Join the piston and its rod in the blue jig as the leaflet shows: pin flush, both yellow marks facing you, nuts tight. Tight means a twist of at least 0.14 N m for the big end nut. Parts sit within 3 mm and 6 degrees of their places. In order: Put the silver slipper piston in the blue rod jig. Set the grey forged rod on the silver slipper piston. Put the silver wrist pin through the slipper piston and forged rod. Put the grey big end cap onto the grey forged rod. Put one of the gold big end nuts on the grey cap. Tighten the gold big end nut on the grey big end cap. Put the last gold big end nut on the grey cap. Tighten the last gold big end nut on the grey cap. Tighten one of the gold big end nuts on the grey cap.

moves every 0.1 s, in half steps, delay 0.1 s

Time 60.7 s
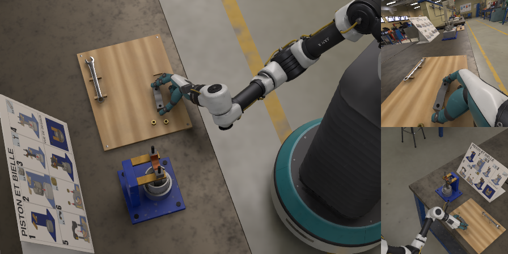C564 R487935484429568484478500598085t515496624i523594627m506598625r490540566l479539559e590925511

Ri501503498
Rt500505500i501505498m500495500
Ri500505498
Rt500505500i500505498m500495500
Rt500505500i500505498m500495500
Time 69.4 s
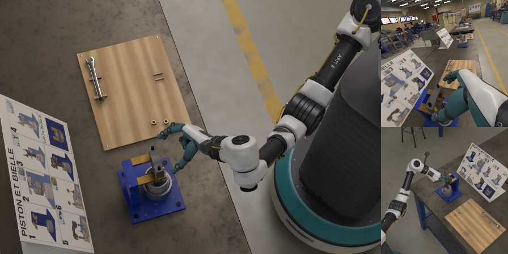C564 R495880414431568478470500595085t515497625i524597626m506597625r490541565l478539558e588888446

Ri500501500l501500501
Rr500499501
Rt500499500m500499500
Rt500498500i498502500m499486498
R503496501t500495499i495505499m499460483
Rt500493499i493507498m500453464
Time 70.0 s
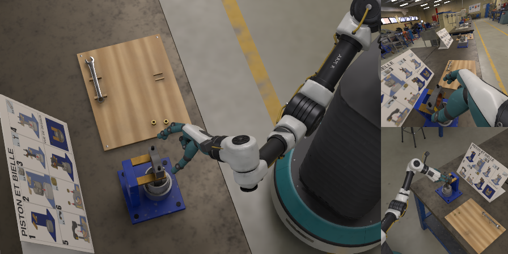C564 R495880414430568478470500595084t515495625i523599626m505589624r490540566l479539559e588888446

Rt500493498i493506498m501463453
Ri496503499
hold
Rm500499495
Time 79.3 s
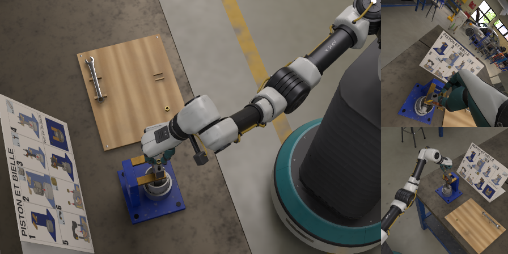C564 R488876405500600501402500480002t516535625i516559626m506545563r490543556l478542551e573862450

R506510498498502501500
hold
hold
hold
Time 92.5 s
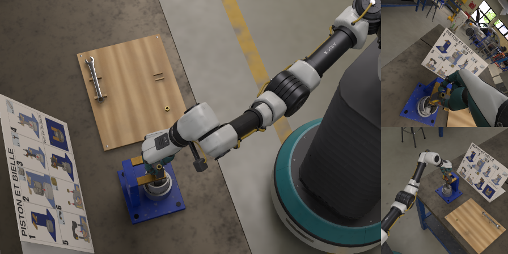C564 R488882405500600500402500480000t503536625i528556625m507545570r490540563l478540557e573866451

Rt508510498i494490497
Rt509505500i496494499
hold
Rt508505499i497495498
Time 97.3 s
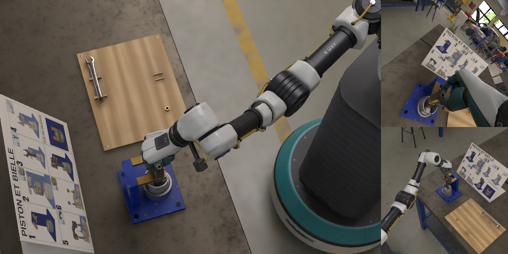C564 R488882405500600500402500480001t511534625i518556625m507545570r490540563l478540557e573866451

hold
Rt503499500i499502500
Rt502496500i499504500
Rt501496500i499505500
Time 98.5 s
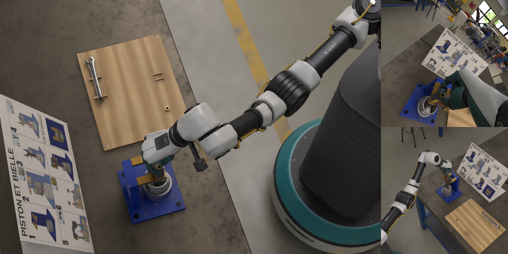C564 R488882405500600500402500480000t506538624i525552625m507545570r490540563l478540557e573866451

hold
Rt508505499i497495498
Rt508506499i497495498
Rt508507498i496494497
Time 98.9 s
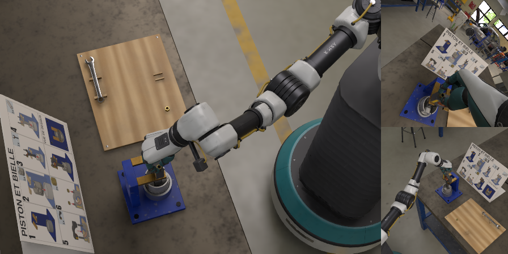C564 R488882405500600500402500480000t508536625i522554625m507545570r490540563l478540557e573866451

Rt509507498i496494497
Rt509508497i496493497
Rt509509497
hold
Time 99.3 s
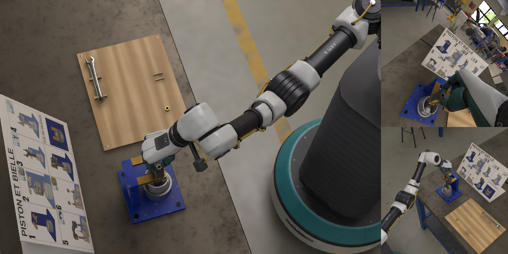C564 R488882404500600500402500480002t512534625i517556625m507545570r490540563l478540557e573866451

Rt504500500i499501500
Rt502498500i499503500
Rt502496500i499505500
Rt499497500i501504500
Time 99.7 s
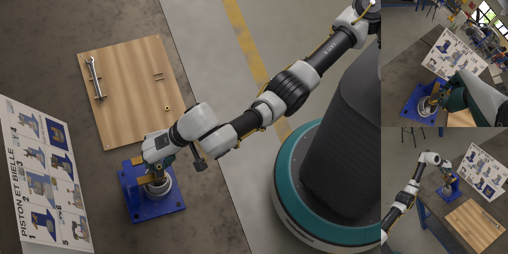C564 R488882405500600500402500480006t515532625i516559626m507545570r490540563l478540557e573866451

Rt494499500i505502500
Rt489503500i509498500
Rt488506500i510494500
Rt493507499i507493499
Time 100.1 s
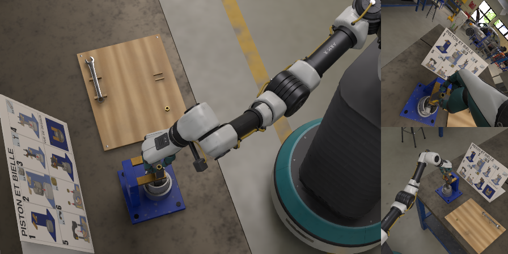C564 R488882405500600500402500480005t505532625i524559626m507545570r490540563l478540557e573866451

Rt501508499i501492498
Rt507509499i496491498
Rt509509499i495490498
Rt509505500i496494499
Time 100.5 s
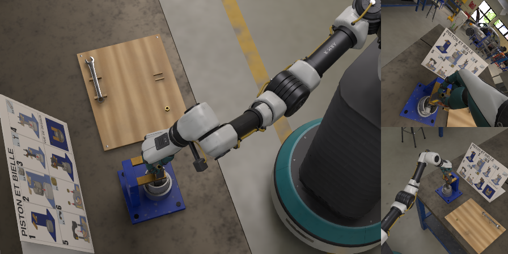C564 R488882405500600500402500480000t505538624i525552625m507545570r490540563l478540557e573866451

Ri497495498
Rt509505499i497495497
Rt509506498i496495497
Rt509507497
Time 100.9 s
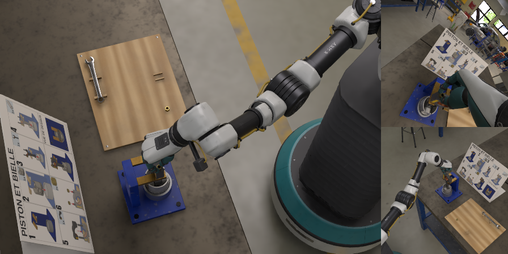C564 R488882405500600500402500480000t508536625i522554625m507545570r490540563l478540557e573866451

Rt509508497i496493497
Rt509509497i497492497
hold
hold
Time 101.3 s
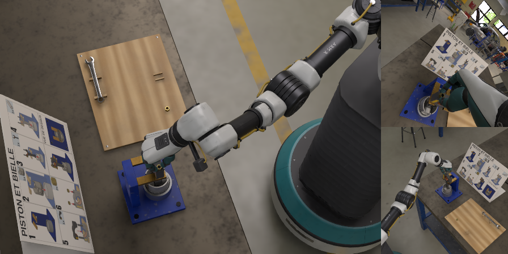C564 R488882405500600500402500480002t513534625i517557626m507545570r490540563l478540557e573866451

Rt504499500i499502500
Rt503496500i499505500
Rt501496500
Rt496497499i503503499
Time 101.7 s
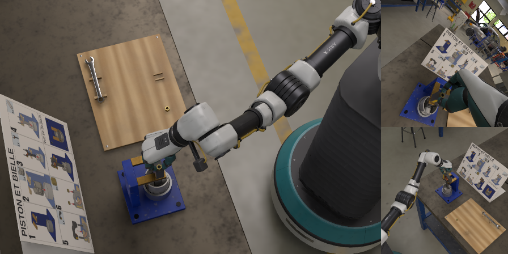C564 R488882405500600500402500480007t516531625i516560626m507545570r490540563l478540557e573866451

Rt491501500i508499500
Rt488505500i511496500
Rt491507500i508494500
Rt498508499i503493499
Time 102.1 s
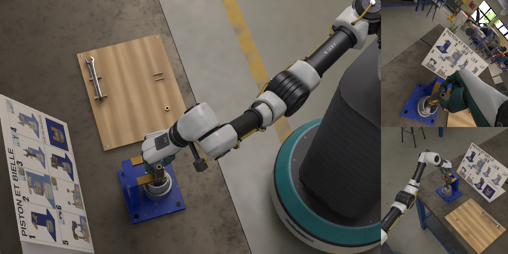C564 R488882405500600500402500480001t503535625i527557625m507545570r490540563l478540557e573866451

Rt504509499i497491498
Rt508509499i495490498
Rt509506500i496494499
Ri497495498
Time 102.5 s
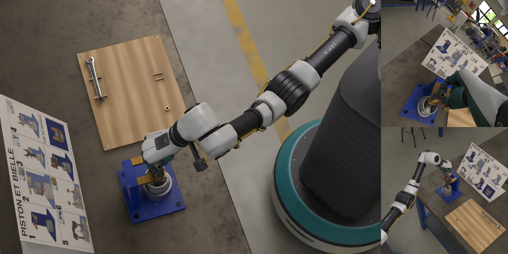C564 R488882405500600500402500480000t506538625i524553626m507545570r490540563l478540557e573866451

Rt509505499i497495497
Ri496495497
Rt509507498i496494497
Rt509508497i496493497
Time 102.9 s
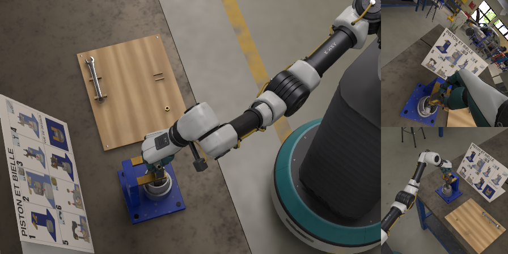C564 R488882405500600500402500480000t509536625i521555625m507545570r490540563l478540557e573866451

Ri497493497
Rt509509497
Ri499491497
Rt503500500i498501500
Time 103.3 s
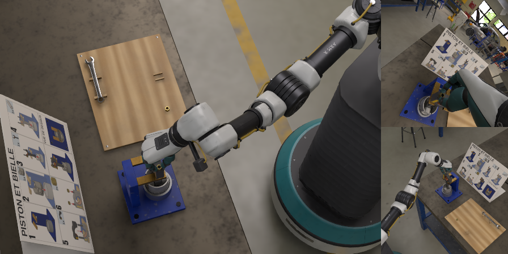C564 R488882405500600500402500480002t514534625i517557626m507545570r490540563l478540557e573866451

Rt502497500i498504500
Rt501496499i499505499
Rt499497499i502503499
Rt493499500i507501500
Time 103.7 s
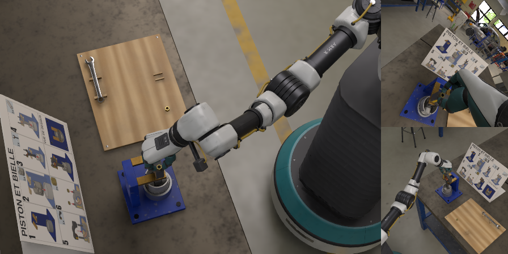C564 R488882405500600500402500480008t515530624i517561625m507545570r490540563l478540557e573866451

Rt489503500i510497500
Rt489506500i510495500
Rt494507500i505494500
Rt501508499i499492499
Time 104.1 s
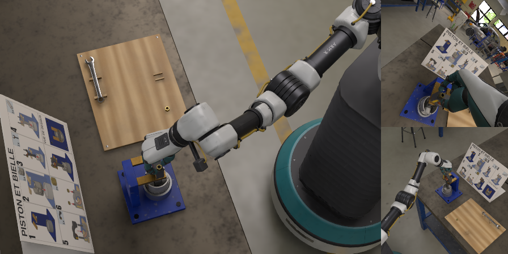C564 R488882405500600500402500480002t503534625i527557625m507545570r490540563l478540557e573866451

Rt507510499i495490498
Rt509509498i495490497
Rt509505499i497495498
Ri497495498
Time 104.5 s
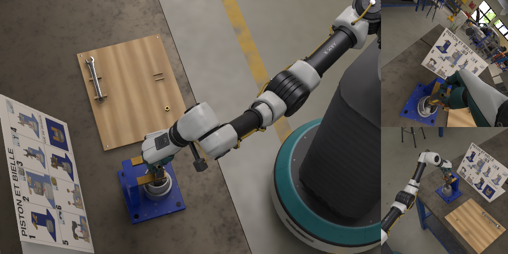C564 R488882405500600500402500480000t506538624i524552625m507545570r490540563l478540557e573866451

Rt509505499i497495498
Rt509506498i496494497
Rt509507498i496494497
Rt509508498i496493497
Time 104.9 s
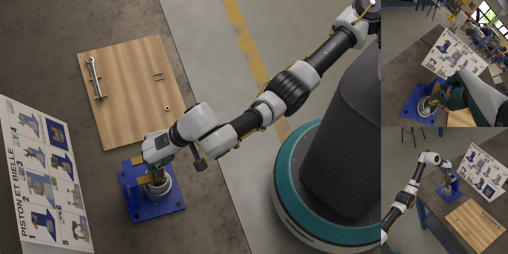C564 R488882405500600500402500480001t510535625i520556625m507545570r490540563l478540557e573866451

Rt509509497i497492497
hold
Rt507510497
Rt503498500i500503500
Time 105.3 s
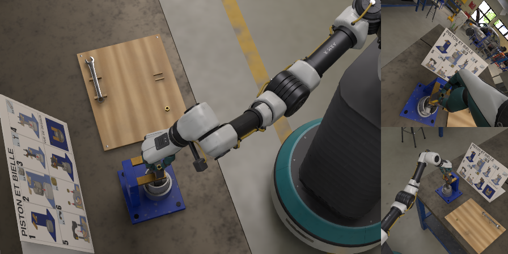C564 R488882405500600500402500480003t514533625i516557626m507545570r490540563l478540557e573866451

Rt502496500i499505500
Rt500496500i500505500
Rt495498500i505502500
Rt490502500i509499500
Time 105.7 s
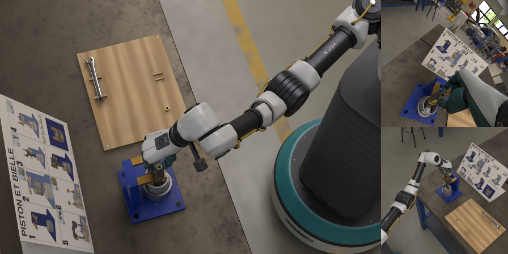C564 R488882405500600500402500480009t514530625i517561626m507545570r490540563l478540557e573866451

Rt488505500i511495500
Rt492507500i507494500
Rt499508499i502493499
Rt505509499i496491498
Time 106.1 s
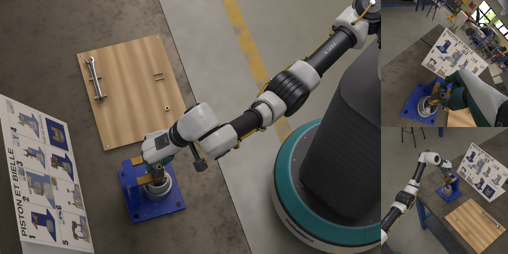C564 R488882405500600500402500480000t503536625i527555626m507545570r490540563l478540557e573866451

Rt508510499i494490497
Rt509505499i496494498
hold
Rt509505499i498495498
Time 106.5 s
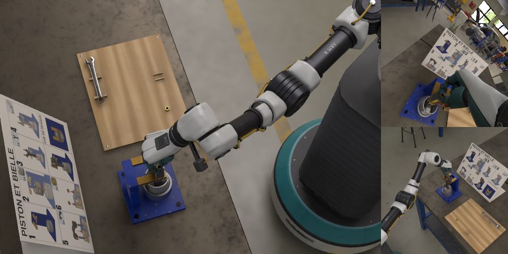C564 R488882405500600500402500480000t507537625i523553625m507545570r490540563l478540557e573866451

Rt509506498i497494497
Rt509507498i496494497
Ri496493497
Rt509508497i496493497
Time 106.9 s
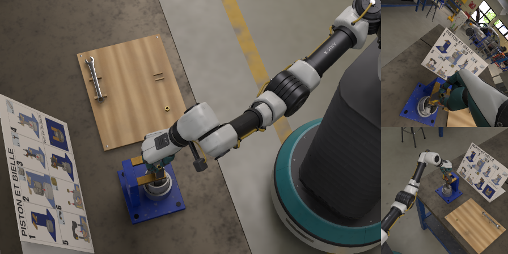C564 R488882405500600500402500480001t510535625i519556626m507545570r490540563l478540557e573866451

hold
Rt508510497
Rt504499500i499502500
Rt502496500i499505500
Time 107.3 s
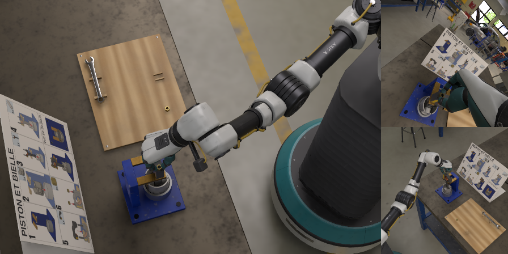C564 R488882405500600500402500480003t515533625i516557626m507545570r490540563l478540557e573866451

Rt501496500
Rt497497500i503503500
Rt492500500i508500500
Rt488504500i510496500
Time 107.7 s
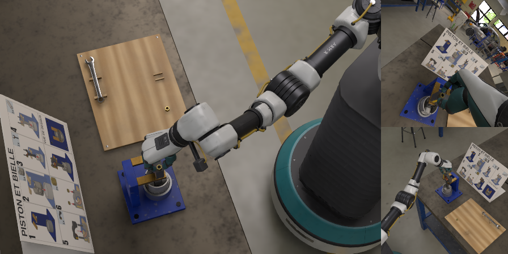C564 R488882405500600500402500480008t510530625i521561626m507545570r490540563l478540557e573866451

Rt489506500i509494500
Rt496507499i504493499
Rt503509499i498492498
Rt509510498i495490497
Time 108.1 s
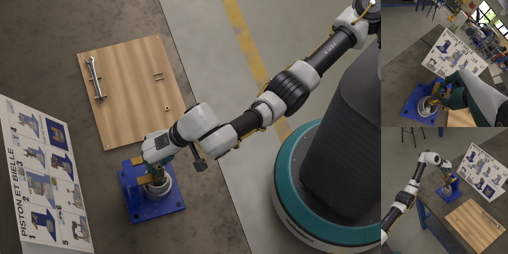C564 R488882405500600500402500480000t505538624i526553625m507545570r490540563l478540557e573866451

Rt509506500i495493498
hold
Rt508505499i497495498
Rt508506498i497494497
